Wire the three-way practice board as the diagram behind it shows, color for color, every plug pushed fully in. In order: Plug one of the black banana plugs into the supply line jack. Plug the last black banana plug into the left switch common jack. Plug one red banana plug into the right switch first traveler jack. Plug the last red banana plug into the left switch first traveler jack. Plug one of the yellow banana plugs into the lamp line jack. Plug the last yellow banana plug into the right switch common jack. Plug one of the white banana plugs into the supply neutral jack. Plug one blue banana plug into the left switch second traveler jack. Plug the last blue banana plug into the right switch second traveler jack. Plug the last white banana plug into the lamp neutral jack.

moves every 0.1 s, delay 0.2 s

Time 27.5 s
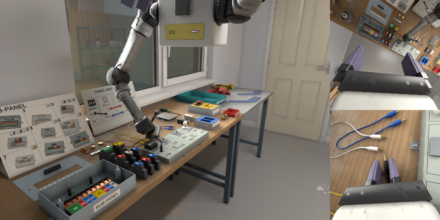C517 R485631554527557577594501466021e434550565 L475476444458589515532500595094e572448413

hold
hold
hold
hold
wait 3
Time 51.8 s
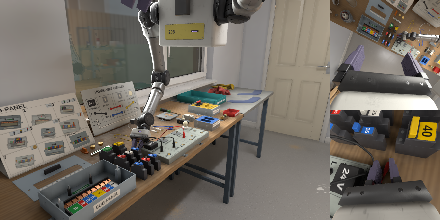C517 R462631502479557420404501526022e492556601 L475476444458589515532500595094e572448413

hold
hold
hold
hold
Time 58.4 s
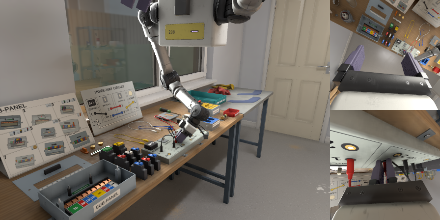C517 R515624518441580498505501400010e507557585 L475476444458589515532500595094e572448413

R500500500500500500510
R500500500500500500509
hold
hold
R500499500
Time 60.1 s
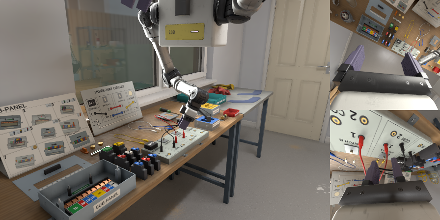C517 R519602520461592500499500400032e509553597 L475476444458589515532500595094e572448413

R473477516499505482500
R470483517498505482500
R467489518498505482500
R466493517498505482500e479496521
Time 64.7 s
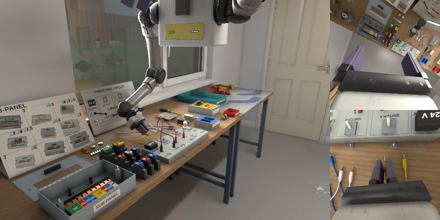C517 R473619543568567470459501409010e485550617 L475476444458589515532500595094e572448413

R513469529505488514500
R518471531504488514500
R520473531503488514500
R524476531503489515500
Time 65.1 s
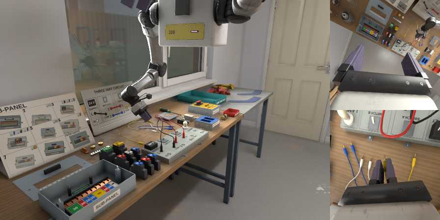C517 R478605555556582487476501403010e488539632 L475476444458589515532500595094e572448413

R527479530503489515500
R531481528502490515500
R534483524501490516500
R538486520501490516500
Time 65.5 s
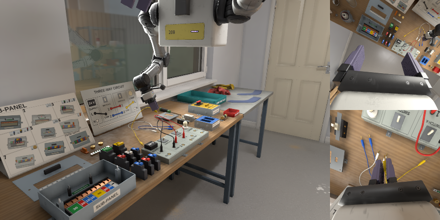C517 R488595568537593499493501400010e496524644 L475476444458589515532500595094e572448413

R539488515500491516500e519467514
R542492510500492517500e497480513
R544495505499492517500e495492506
R547500497498492516500e505504496
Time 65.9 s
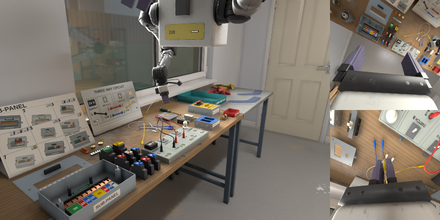C517 R505589576513599503507502400010e504511651 L475476444458589515532500595094e572448413

R548504490498492517500e510518486
R545510482497492518500e511531477
R541515477497493517500e510540469
R535521474496494517500e513540463
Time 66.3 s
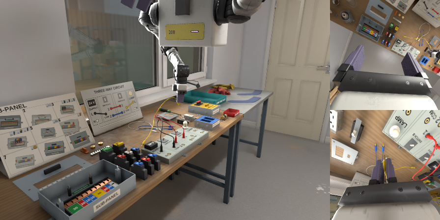C517 R526589575487599500518502402010e508518646 L475476444458589515532500595094e572448413

R530527472496494517500e521533460
R524535475496495517500e523526460
R517540480496496516500e520524461
R510539487497496513500e513520466
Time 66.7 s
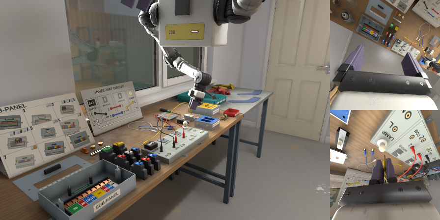C517 R541600563462592492527502404010e516532629 L475476444458589515532500595094e572448413

R505533493498497510500e507515473
R501522497499499506500
R500512499
R500505501
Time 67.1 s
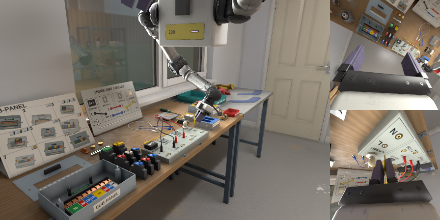C517 R545615558445582485531503405010e520539616 L475476444458589515532500595094e572448413

hold
hold
hold
hold
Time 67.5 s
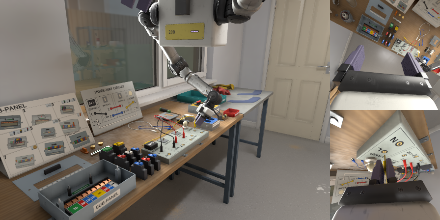C517 R545617558445582485530503405010e520540616 L475476444458589515532500595094e572448413

hold
hold
R500500501
hold
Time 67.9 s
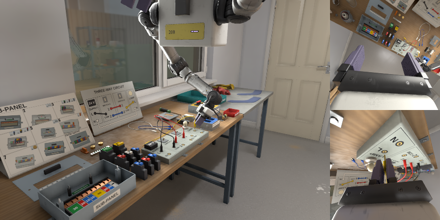C517 R545617558445582485530503405010e520540616 L475476444458589515532500595094e572448413

hold
hold
hold
hold
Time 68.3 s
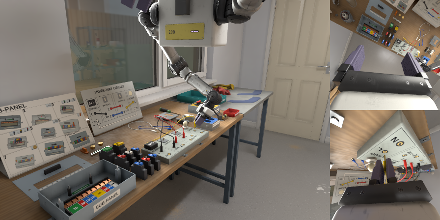C517 R545617558445582485530503405010e520540616 L475476444458589515532500595094e572448413

hold
hold
hold
hold
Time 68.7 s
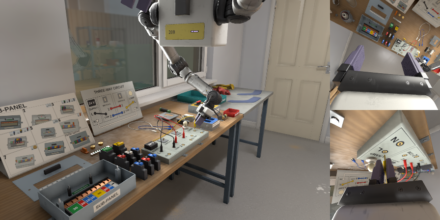C517 R545617558445582485530504405010e520540616 L475476444458589515532500595094e572448413

hold
hold
hold
hold
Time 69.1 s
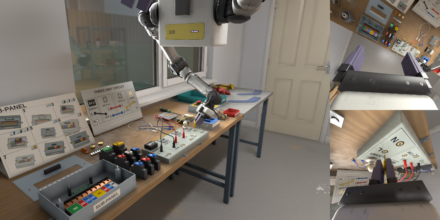C517 R545617558445582485530503405010e520540616 L475476444458589515532500595094e572448413

hold
hold
hold
hold
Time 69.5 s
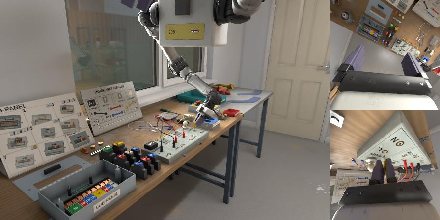C517 R545617558445582485530503405010e520540616 L475476444458589515532500595094e572448413

hold
hold
hold
hold
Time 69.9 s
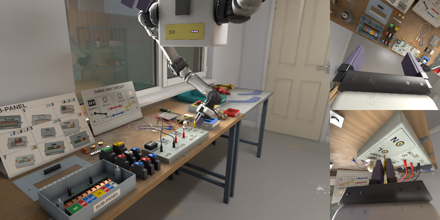C517 R545617558445582485530503405010e520540616 L475476444458589515532500595094e572448413

hold
hold
hold
hold
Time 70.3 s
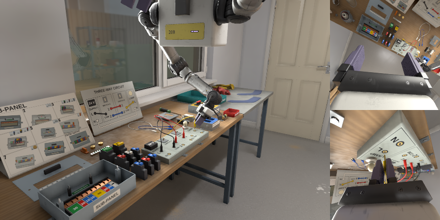C517 R545617558445582485530503405010e520540616 L475476444458589515532500595094e572448413

hold
hold
hold
hold
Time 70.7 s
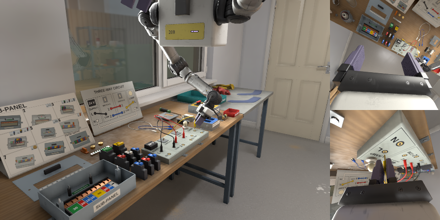C517 R545617558445582485530503405010e520540616 L475476444458589515532500595094e572448413

hold
hold
hold
hold
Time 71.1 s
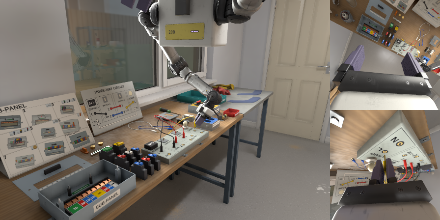C517 R545617558445582485530503405010e520540616 L475476444458589515532500595094e572448413

hold
hold
hold
hold
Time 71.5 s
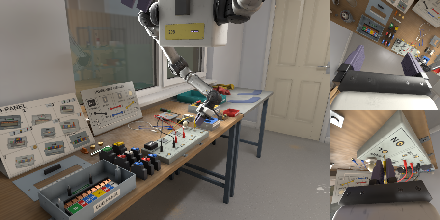C517 R545617558445582485530503405010e520540616 L475476444458589515532500595094e572448413

hold
hold
hold
R501502499498500502500
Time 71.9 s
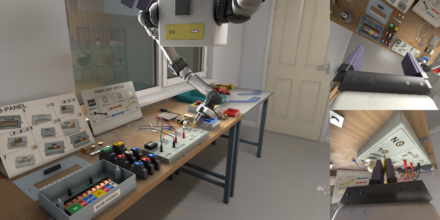C517 R545617558445582485530503405010e520540616 L475476444458589515532500595094e572448413

R501505499497500503500
R500506499
R500507500
R500509500
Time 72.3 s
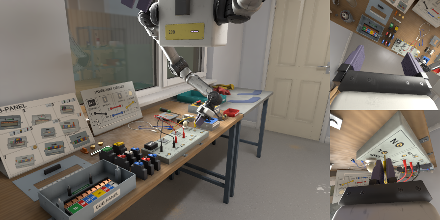C517 R545619558443580483530502405010e520540615 L475476444458589515532500595094e572448413

R500510500501500500500
R500510500
R500511500501500499500
R500511501501500498500
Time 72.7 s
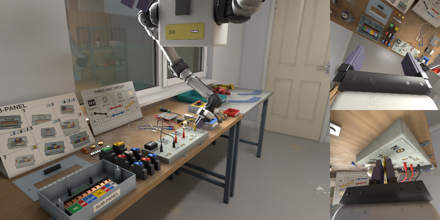C517 R545622558443580484530503405010e521542612 L475476444458589515532500595094e572448413

R500513501501499497500
R500510501
hold
hold
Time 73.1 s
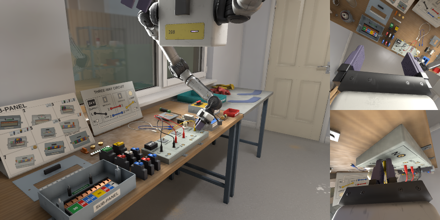C517 R545624558442580484531502405010e521542611 L475476444458589515532500595094e572448413

R500504501501500498500
R500500500500500500510
R500499500499500500509
hold
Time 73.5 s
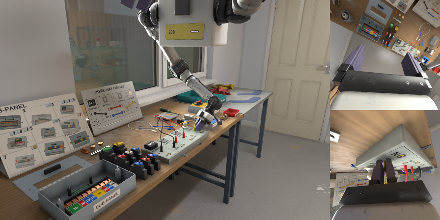C517 R545624558442580483530502405010e521542611 L475476444458589515532500595094e572448413

hold
hold
hold
R501500500501499500513
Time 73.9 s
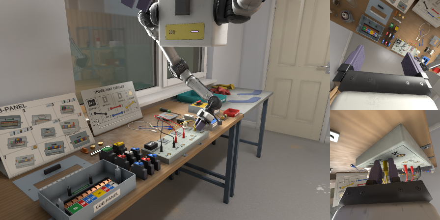C517 R545624558443580483530501405019e521542611 L475476444458589515532500595094e572448413

R503497501
R506493502500500500500
R509485503500502499500
R510476504501504497500
R505471507501507493500
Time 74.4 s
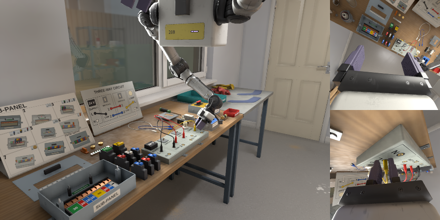C517 R547622558443580483531502405021e522540613 L475476444458589515532500595094e572448413

R498471509502510490500
R491475510502512489500
R487480511501513488500e491487524
R481488513501514487500e486490523
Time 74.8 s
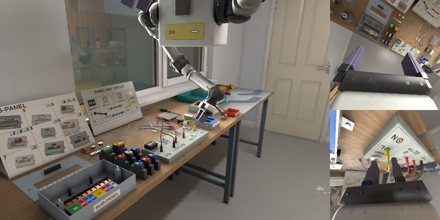C517 R548610562451587492519501402032e523533623 L475476444458589515532500595094e572448413

R477495513501514487500
R476500512500514488500
R475504510499515488500
R474506508498515488500
